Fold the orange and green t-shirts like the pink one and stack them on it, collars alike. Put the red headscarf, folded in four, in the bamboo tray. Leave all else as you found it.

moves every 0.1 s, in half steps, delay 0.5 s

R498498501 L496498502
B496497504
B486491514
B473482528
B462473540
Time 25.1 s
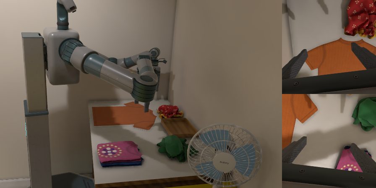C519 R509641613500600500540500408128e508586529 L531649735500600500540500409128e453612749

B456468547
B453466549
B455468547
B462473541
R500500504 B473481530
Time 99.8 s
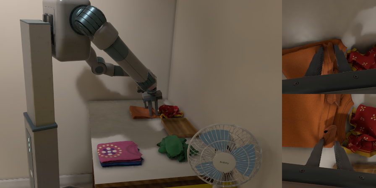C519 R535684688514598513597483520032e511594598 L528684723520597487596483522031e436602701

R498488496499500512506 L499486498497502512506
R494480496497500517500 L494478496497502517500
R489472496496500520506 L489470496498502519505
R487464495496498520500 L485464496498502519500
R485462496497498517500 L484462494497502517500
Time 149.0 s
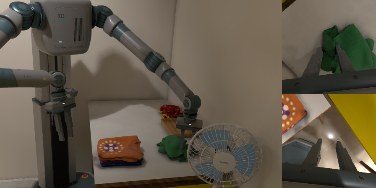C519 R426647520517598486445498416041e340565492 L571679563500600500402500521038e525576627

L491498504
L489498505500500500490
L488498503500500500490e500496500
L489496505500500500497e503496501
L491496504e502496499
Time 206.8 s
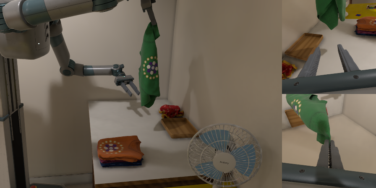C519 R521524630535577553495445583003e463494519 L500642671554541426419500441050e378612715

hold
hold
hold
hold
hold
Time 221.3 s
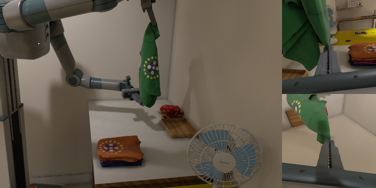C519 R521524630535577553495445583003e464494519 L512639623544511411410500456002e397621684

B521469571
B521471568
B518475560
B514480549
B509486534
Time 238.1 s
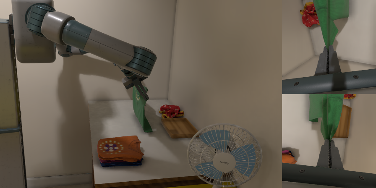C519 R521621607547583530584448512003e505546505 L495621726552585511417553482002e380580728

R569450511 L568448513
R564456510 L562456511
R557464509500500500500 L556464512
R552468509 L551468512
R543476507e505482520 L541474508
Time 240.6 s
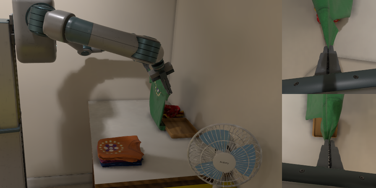C519 R547620612542586529587453513003e507544509 L521619732549586510415550482002e402578721

R429560484500500496500 L429560484
R432560485501500493500 L432560485500500496500
R434558486e479550498 L434556486
R434556486501502493500e478552499 L434556486502500495500
R436554485501502493500e476552500 L437552487
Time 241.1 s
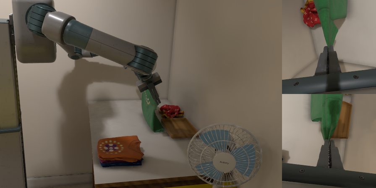C519 R530634609542586529587453513003e503554507 L505634728549587511415550482002e385586723

R436554485501502493500e473556499 L438554484500500496500
R438552484501500493500e471554498 L439552486500500496500
R439552486503500492500e469554499 L439552486502500495500
R439552486503500492500e468554502 L439552486502500495500
R438554484501502493500 L436552485502500495500
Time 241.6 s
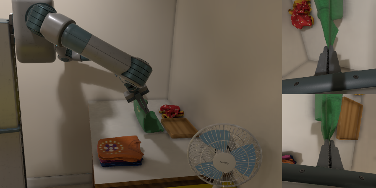C519 R516647606546584530585449512003e498566506 L490647725551585511417553482002e369590722

R438552484501502493500 L437552487501500493500
R439550486501502493500 L439550486503500492500
R441548485501500493500 L441548487503500492500
R446546487501500493500 L446544487503500492500
R452542487503500492500 L451540489501500493500
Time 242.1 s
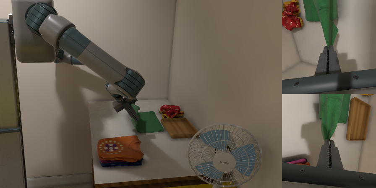C519 R502659603550581531582445511003e491578505 L477659723554583512419556483002e354593720

R457540489503502492500e469536505 L457538489501500493500e458514475
R460536490 L460536490502500495500e464516475
R465534492502502495500 L463534491502500495500
R465532492500500496500 L465532492502500495500
R468530493501500493500 L470530492501500493500
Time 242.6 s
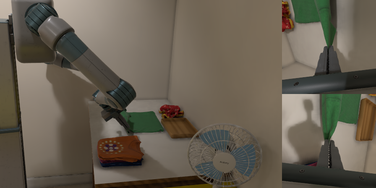C519 R490670600554578531580440510003e483590506 L464670720559580513422560483002e341594717

R470528492501500493500 L473528493
R476526491 L475524494502500495500
R480522494502500495500 L478520495502500495500
R487514495
R492506497 L492504497
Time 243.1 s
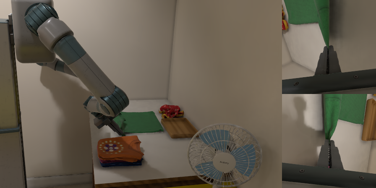C519 R482678599558575532577437509003e477597507 L456678718562577513425564484002e334597712

hold
hold
hold
L499498498
hold
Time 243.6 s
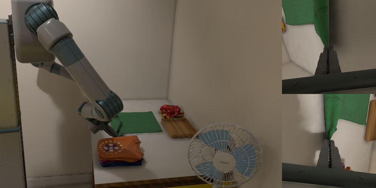C519 R477683598561573532575434508003e473600507 L452683717565575513427567484002e330598709

hold
hold
hold
hold
hold
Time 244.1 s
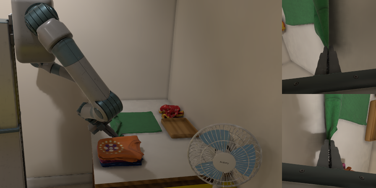C519 R477684598561572533574434508003e472601507 L452683717565575514427567484002e330598708

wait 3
R491502495 L490500498
R482504495 L482502495
R479504492 L478504495
R481502493500502500510 L482502495502500499510
R487502495500502500506 L488500497502500499506
hold
hold
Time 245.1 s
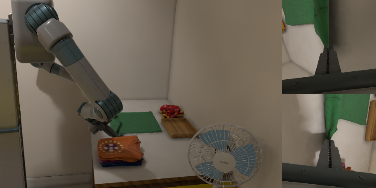C519 R477684598561572533574434509003e472601507 L451683717565575514427567484002e329598708

R499498498500500500508 L499496498500500500509
hold
R498496496 L498496496
hold
R498498496502500499508 L498496496500500500508
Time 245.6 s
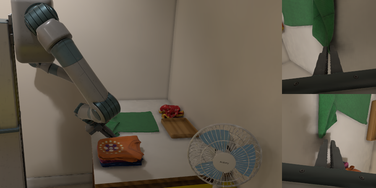C519 R474685597561572532575434508008e470602507 L448684717565574514427567485007e327598707

R499498498
R497496497e505496502 L497494497
R490490493 L490488498
R483482486 L481482498
R473474479 L470472496
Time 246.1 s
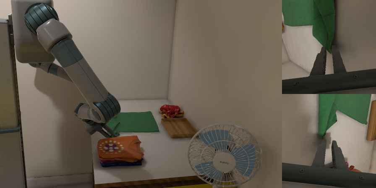C519 R474684597561573532575434508024e470602507 L448684717565574514427567485024e327598707

R467466476 L461466496
R468462477 L463458497
R476460482498500501500 L472460497
R492462497495500509500 L492460493498500510500
R506462517491498519497e539472518 L513460485496500520497
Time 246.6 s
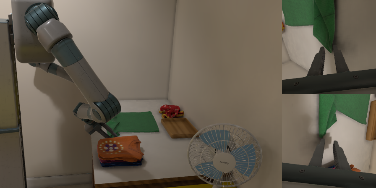C519 R472683595561572532574434508024e470602505 L446682717565575514427567485024e324596708

R522460543490498526500e555462539 L533460476493500527500
R528460562487498530500e561458558 L549460467493500532500e587506533
R536458578487500530500e561456571 L561460459493500532500
R538462584487500530500e558456579 L566462452493500532500
R541470585487498530500e554456581 L568470451494500531500
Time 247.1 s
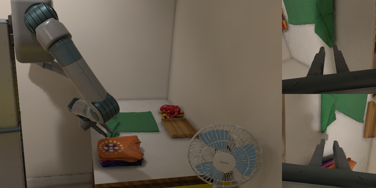C519 R467675592559574531576436509024e472600503 L441674716563576514425565484024e321590713

R539478581487498530497e546456578 L567478454494502531497
R539488572489498529500e537460571 L562488458494502531500
R537496567491500528500 L560496462494500529500
R535508563491500528500 L556508464494500529500
R534516561490500526500 L556516464493500527500
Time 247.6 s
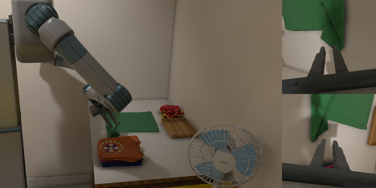C519 R474666608541588524588455515021e484591518 L453666708544589510413545481021e343594717

R536524560488498527500 L556524464495500527500
R537532558490498526497 L557532465495500527497
R539540557490498526500 L557540465495500528500
R536546550491500524500 L554544469495500527500
R525532535494500516500 L536532477498500519500
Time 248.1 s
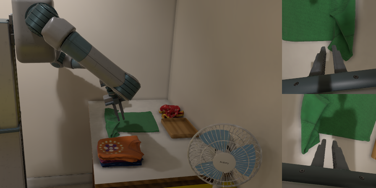C519 R483666624521597516595477518018e490584534 L466665700523597505405523480018e370600713

L517514488
hold
hold
hold
hold
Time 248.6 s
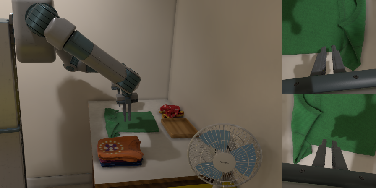C519 R491675636500600508598498521015e488583551 L479674693502600500402502479015e394601703

hold
hold
hold
hold
R490516507 L494516496
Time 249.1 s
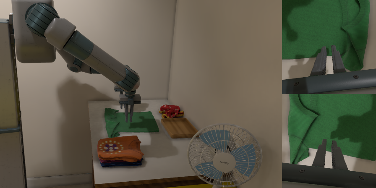C519 R492675638499600507598500521015e488583551 L480675693500600500402500479015e396601703

R481536515 L491536495
R471550522 L485550496
R467548519500500500500 L483546497
R465536514 L478536495
R461524507 L474526492
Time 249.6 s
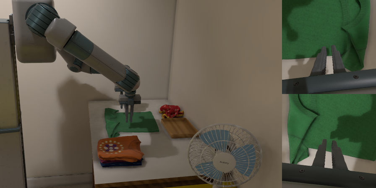C519 R492676638499600507598500521015e488583552 L480675693500600500402500479015e395601702

R459512501 L470512492
R459504497 L467502491
R455500494e495506498 L461500491
R453498493e497506497 L456498491
R448498491 L451498489
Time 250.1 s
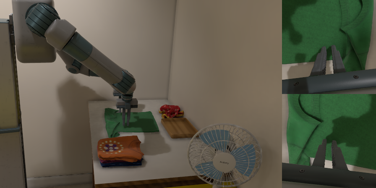C519 R486685642498600507598500521015e482588557 L477685692500600500402500479015e392604700

R442498489 L445498490
R438498489 L440498488
R436498490 L435498488
R432498487 L429498488
R429498484 L426498487
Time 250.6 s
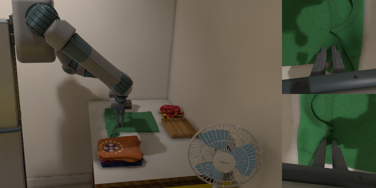C519 R476686642499600507598500521015e480590556 L469686690500600500402500479015e384605702

R425498484 L419498486
R426500483 L421498485e433498508
R446500487 L442498489
hold
hold
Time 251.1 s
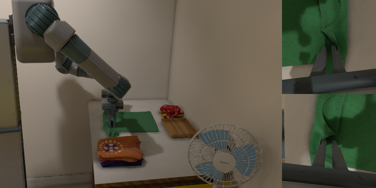C519 R462686639499600507598500521015e477594554 L455686688500600500402500479015e371606706

hold
hold
hold
hold
hold
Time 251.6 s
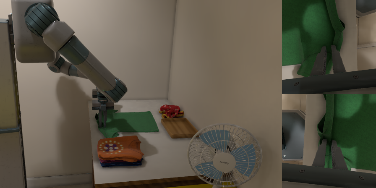C519 R451686637499600507598499521015e475597553 L443686686500600500402500479015e362605707

hold
R499498498
hold
R488498497 L487498495
R467498495 L470498492
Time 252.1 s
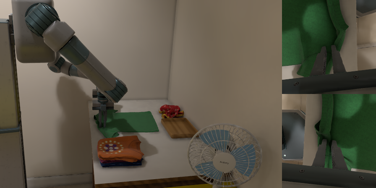C519 R451686637499600507598500521015e475597553 L443686686500600500402500479015e362605707

R451498494e488508508 L456498489
R444498493 L449498490
R448498493 L452498491
R452498491 L455498492
R456498491 L457498493
R460500490 L459498492
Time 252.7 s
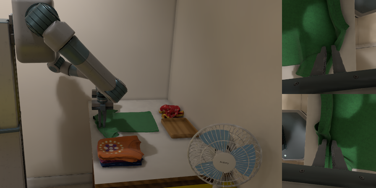C519 R448686637499600507598500521015e473598554 L441686686500600500402500479015e358605708

R465498492 L462498493
R470498492500500500505 L463498495500500500505
R474492492 L466492498
R477482488500500500505 L467482500500500500505
R482464484 L470464502
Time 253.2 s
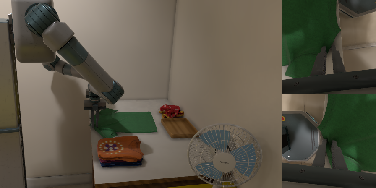C519 R437686635499600507598500521015e470601554 L430686684500600500402500479015e350603709

R486446478500500500505 L471446509500500500505
R490430474 L472428511
R493418470e533476490 L472416515
R497430475 L479430512
L487458506
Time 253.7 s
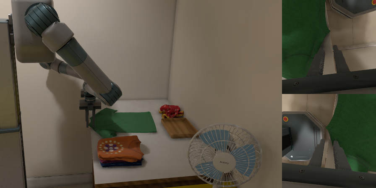C519 R431685634499600507598500521025e469602553 L423684684500600500402500479025e344599712

R499486492
hold
hold
R520474500500516500500 L514484492500494500500
R542450501499530503500 L527470483500488500500
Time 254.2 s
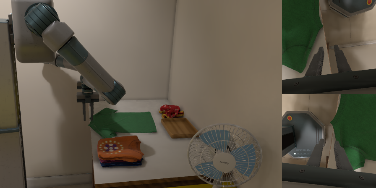C519 R430670629499600508598499521030e474599551 L418670687501600500402501479030e339591719

R562432500499542503500 L540458477500482500500e540530482
R567432498499544503500 L543456474501480502500
R568436495498544501500 L541458475501480502500
R568440495498544501500 L539460475500480500500
R569446493498544501500 L538466478500480500500
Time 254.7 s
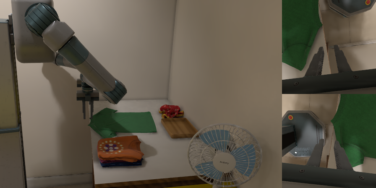C519 R432667629499600507599500516030e475598550 L418668687500600500403500478030e341592719

R571454492498546501500 L538472478500480500500
R572464489498546501500 L540478477500480500500
R575472490500544500500 L539484475500480500500e548516485
R577480487500544500500 L538490476500482500500e550506495
R580486483500544500500 L536494477502482499500e548504496
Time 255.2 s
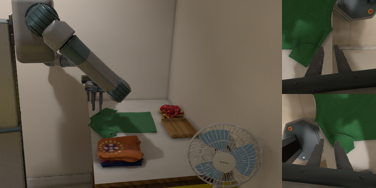C519 R447653629499600506599502483030e481594546 L428659682500600500407500463030e351598714

R585490479498544501500 L534498478500480500500e547502496
R590492475498544501500 L534498478500480500500e548500498
R592492471498544501500 L537498479500480500500e547500496
R593492469500544500500 L537498479500482500500e547500496
R594492466500544500500 L537498479500480500500e547498496
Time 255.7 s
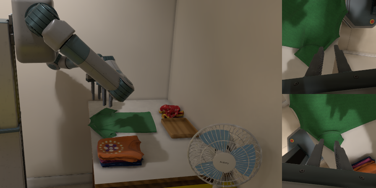C519 R463647627501600505587502451030e484591541 L436655677500600500413500450030e361602711

R594494464500544500500 L535498480500480500500e543500494
R590494466500546500500 L534500478500480500500e539506484
R587496469498546501500 L534500478499482498500e540504486
R580496472498544501500 L535500480501480497500e543496494
R575498477498544501500 L535500480502480499500e542498492
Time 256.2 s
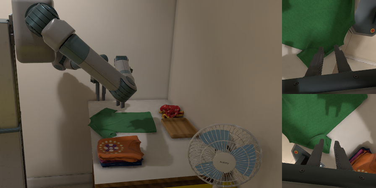C519 R483645622501600504566502425030e486589534 L445655673500600500422500438030e371602711

R568500480500544500500 L533500481500480500500
R563506484500544500500 L531502481500480500500
R560512486500544500500 L531502481500482500500
R556520488497544499500 L531502481500482500500
R554526489497544499500 L533502481499482498500
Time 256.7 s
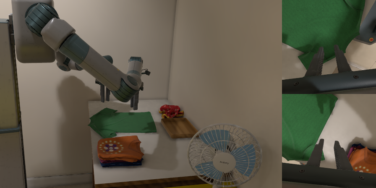C519 R502644615501600503537502407030e488587530 L452656669500600500432500426030e380602709

R552532489498544501500e498502514 L531504481499480498500
R550538490500544500500e499502516 L531506481500480500500
R547542492500544500500 L529506482500480500500
R541544494500544500500 L529506482502480499500
R535544495500542500500 L526506484502482499500
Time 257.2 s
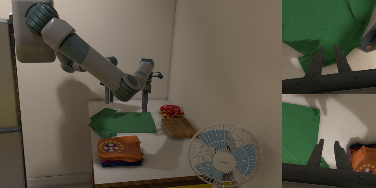C519 R516647612500600501503501400030e488587532 L460657665499600500444500417030e386604703

R523530496499530498500 L518504487502488499500
R510514498 L508502494500494500500
hold
hold
hold
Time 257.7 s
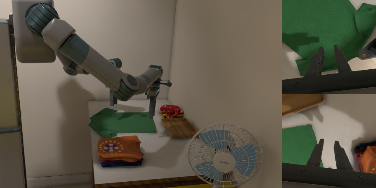C519 R527656611499600500470500405030e487588536 L467658662500600500457500410030e392607697

hold
hold
R500498500
hold
hold
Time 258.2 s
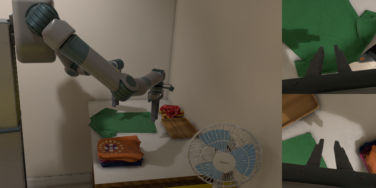C519 R530659611500600500461500408030e486589537 L469659661500600500461500408030e393607696

R498498501
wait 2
B500500501
B504500508
B511499521
B520498536
B527497550
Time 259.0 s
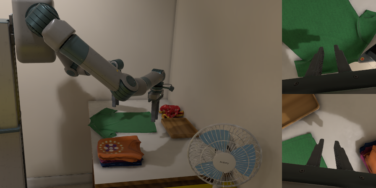C519 R530659611500600500461500408030e486588537 L469659661500600500460500408030e393607696

B533497561
B537497570
B540498574
B540498576
B539498573
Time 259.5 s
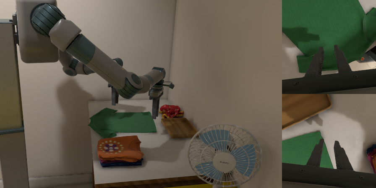C519 R533659628500600500470500405030e497588551 L467659672500600500469500405030e389607700

B536498567
B531498558
R498496496 B524498546
B516498532
B508499516
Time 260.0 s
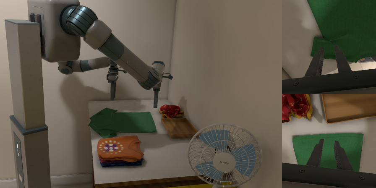C519 R533660677500600500496500400030e518588593 L458659702500600500495500400030e375607709

hold
hold
hold
hold
hold
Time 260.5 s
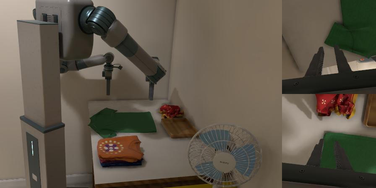C519 R527660705500600500510500401030e525588619 L450659718500600500510500401030e366607712

hold
hold
hold
hold
hold
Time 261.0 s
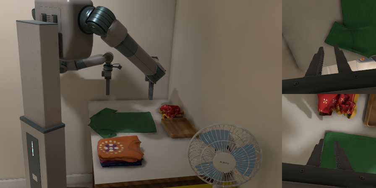C519 R527659704500600500510500401030e525588619 L450659718500600500510500400030e366607712

hold
R496524495 L497524497
R490548492 L493548494
R486566489 L490568492
R486566489 L490566492
R490560492 L490562492
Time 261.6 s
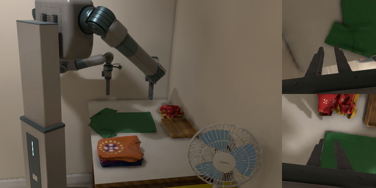C519 R527659704500600500510500401030e525588619 L450659718500600500510500400030e367607712

R490556492 L493558494
R493550494500502500500 L495552494
R495544494 L496546495
R497538497 L497538497
R497534497 L499534498
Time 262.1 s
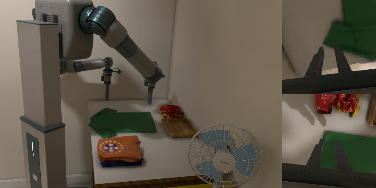C519 R525670703500600500510500401030e521593618 L448670717499600500510500400030e364610709

R499532498 L499532498
R501528497 L499530498
R499524498 L499526498
R499522498 L499522498
R497518499 L499518498
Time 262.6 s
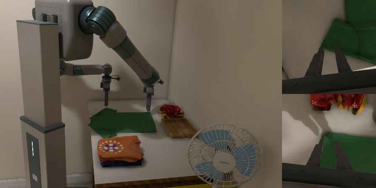C519 R524681702500600500509500400030e517595619 L447681716499600500510500400030e363612706

R499512498 L499514498
R499506498 L501508497
hold
hold
R500502496
